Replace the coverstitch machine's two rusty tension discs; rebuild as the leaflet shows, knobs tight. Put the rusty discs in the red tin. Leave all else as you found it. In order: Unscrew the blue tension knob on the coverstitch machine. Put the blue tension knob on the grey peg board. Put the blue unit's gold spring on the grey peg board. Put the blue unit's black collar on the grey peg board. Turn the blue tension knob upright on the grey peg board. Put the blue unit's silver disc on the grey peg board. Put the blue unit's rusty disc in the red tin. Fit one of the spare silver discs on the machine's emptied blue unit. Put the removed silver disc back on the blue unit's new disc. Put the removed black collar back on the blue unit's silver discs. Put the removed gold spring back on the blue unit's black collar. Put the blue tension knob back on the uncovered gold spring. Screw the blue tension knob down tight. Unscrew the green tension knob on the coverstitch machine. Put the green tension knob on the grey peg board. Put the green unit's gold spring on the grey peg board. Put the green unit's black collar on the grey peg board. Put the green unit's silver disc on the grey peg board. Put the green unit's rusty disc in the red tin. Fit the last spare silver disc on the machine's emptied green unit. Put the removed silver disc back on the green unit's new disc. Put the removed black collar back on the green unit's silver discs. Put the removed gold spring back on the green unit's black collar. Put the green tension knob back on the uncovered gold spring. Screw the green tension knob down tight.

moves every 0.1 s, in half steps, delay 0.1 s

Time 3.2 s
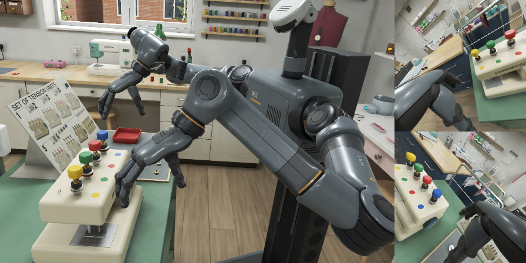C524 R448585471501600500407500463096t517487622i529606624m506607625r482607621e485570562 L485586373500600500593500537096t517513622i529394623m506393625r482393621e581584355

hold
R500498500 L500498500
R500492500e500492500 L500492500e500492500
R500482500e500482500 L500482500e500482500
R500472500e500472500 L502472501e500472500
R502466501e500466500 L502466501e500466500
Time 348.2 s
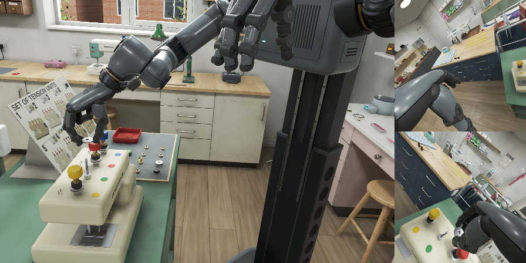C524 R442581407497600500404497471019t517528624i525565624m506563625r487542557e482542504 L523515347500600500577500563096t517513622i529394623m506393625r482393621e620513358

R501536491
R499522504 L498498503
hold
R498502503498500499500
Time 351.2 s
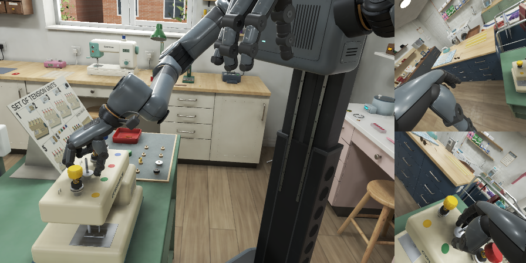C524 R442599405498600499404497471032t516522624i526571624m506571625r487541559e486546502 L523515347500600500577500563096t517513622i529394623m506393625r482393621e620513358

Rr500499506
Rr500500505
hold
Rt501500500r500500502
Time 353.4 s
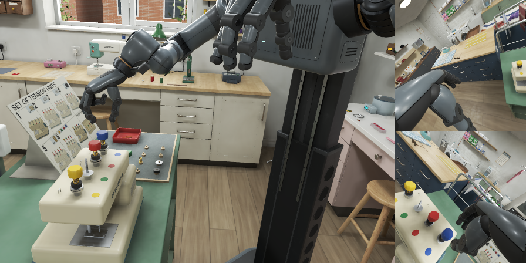C524 R442578447498600498404497471034t517521624i526572624m506572625r487540567e487540544 L523515347500600500578500563096t517513622i529394623m506393625r482393621e620513358

R520532604502500501500
R528542600
R538554590
R544562580
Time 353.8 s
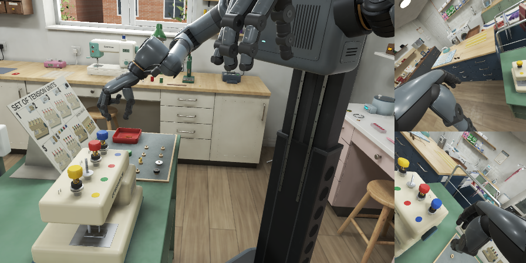C524 R449589470497600499404497471034t517521624i526572624m506572625r487540567e498533564 L523515348500600500578500563096t517513622i529394623m506393625r482393621e620513358

R549570573e553478557
R551572567
R551574567
R552574568
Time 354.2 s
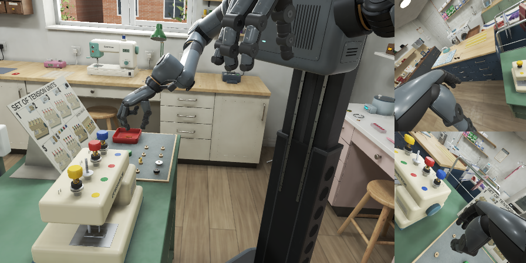C524 R460604485497600499404497471034t517521624i526572624m506572625r487540567e510530574 L523515347500600500577500563096t517513622i529394623m506393625r482393621e620513358

R552574568
R551572567e555494526
R546574559e549500517
R541576550
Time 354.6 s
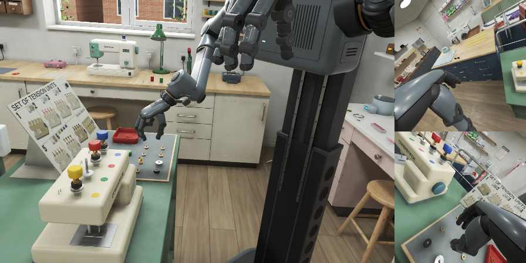C524 R470618497497600499404497471034t517521624i526572624m506572625r487540567e522529580 L523515347500600500577500563096t517513622i529394623m506393625r482393621e620513358

R528574534
R515570520
R506558509
R503542502
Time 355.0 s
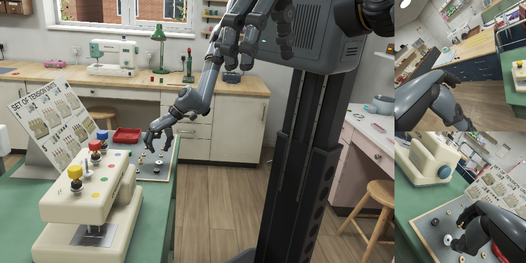C524 R474632502497600499404497471034t517521624i526572624m506572625r487540567e529536578 L523515347500600500577500563096t517513622i529394623m506393625r482393621e620513358

R500522500
hold
R500500500
hold
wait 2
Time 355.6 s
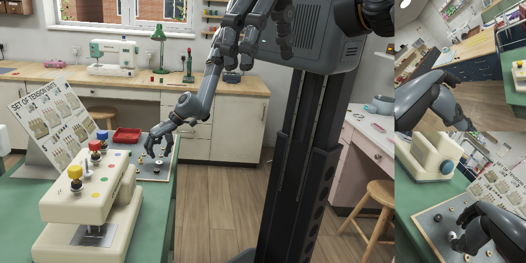C524 R474635502497600499404497471034t517521624i526572624m506572625r487540567e530538577 L523515347500600500577500563096t517513622i529394623m506393625r482393621e620513358

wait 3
R500510500
R500520500
R500528500e495514489
R498532499e496518488
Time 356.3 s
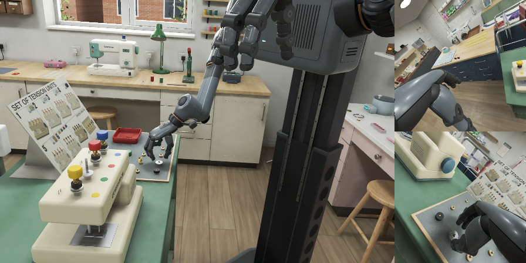C524 R474639502497600499404497471034t517521624i526572624m506572625r487540567e530540576 L523515347500600500577500563096t517513622i529394623m506393625r482393621e620513358

R498528499e502518487
R501522498
hold
R502504501
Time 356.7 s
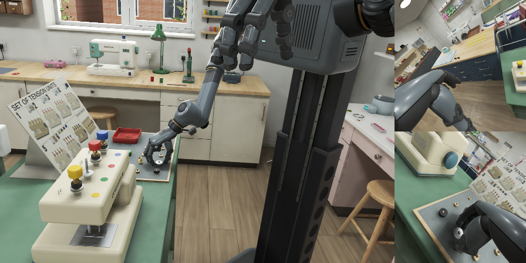C524 R474643502497600499404497471034t517522624i526572624m506572625r487540567e531543574 L523515347500600500577500563096t517513622i529394623m506393625r482393621e620513358

hold
Rt500505500i500496500m500494500
hold
Rt500505500i500496500m500494500
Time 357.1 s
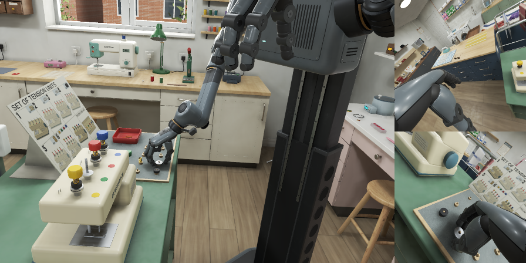C524 R474643502497600499404497471028t517523624i526569624m506568625r487540567e531543574 L523515347500600500577500563096t517513622i529394623m506393625r482393621e620513358

Rt500506499i500496500m500494499
Ri500496500m500494499
Rt500505500i500496500m500499500
Rt500501500i500499500m500499500
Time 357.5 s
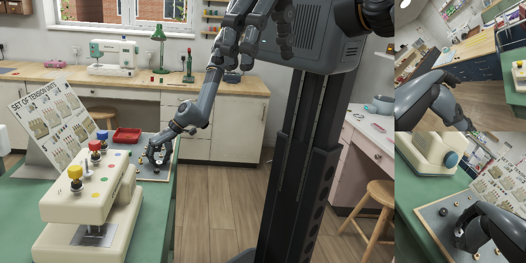C524 R474643502497600499404497471021t517527624i525565625m506564625r487540567e531543574 L523515347500600500577500563096t517513622i529394623m506393625r482393621e620513358

Rt501505499m500497499r500500498
Rt501508498i500498499m500496498r500500497
Ri500497499
Rt500508498i500495499m500495498r500500497
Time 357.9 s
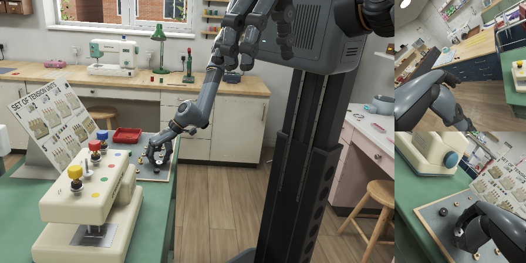C524 R474643502497600499404497471020t517528623i525566624m506564624r487540564e531543574 L523515347500600500577500563096t517513622i529394623m506393625r482393621e620513358

Rr500500497
hold
Rr500500497
hold
R500494500
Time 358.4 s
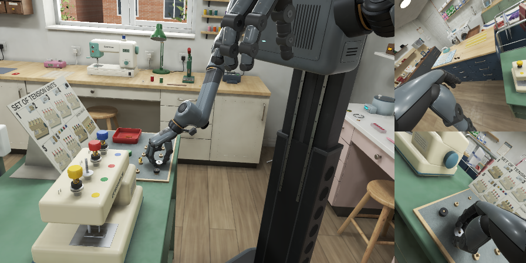C524 R474644502497600499404497471020t517528623i525565625m506564624r487540560e531543574 L523515347500600500577500563096t517513622i529394623m506393625r482393621e620513358

R499482502r500501497
R500470500
R500462500
R500448500 L502500501
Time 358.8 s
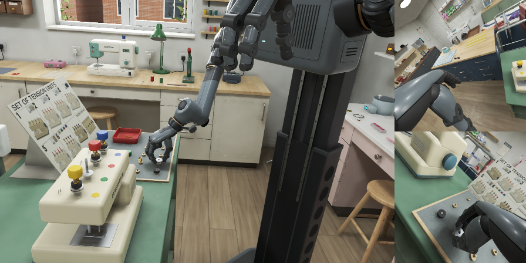C524 R474639502497600499404497471020t517528623i525565625m506564624r487541557e530539576 L523515347500600500577500563096t517513622i529394623m506393625r482393621e620513358

R498428499t501508498r500502499
R491412489e468446524
R479408473
R465412456
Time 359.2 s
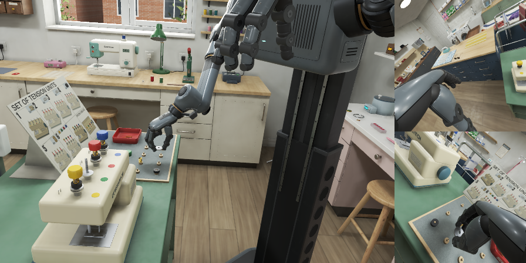C524 R472623501497600498404497471020t517528623i525565625m506564624r486543556e524529581 L523515348500600500577500563096t517513622i529394623m506393625r482393621e620513358

R455422442
R449426433e437500475
R448430432e436504470
R448428432e439508465
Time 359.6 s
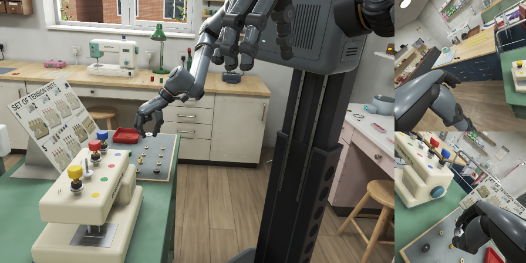C524 R463606488497600499404497471020t517528623i525565625m506564624r486543556e512528576 L523515347500600500577500563096t517513622i529394623m506393625r482393621e620513358

R448428435e443510460
R449430433e442512454
R449432430
R453436424
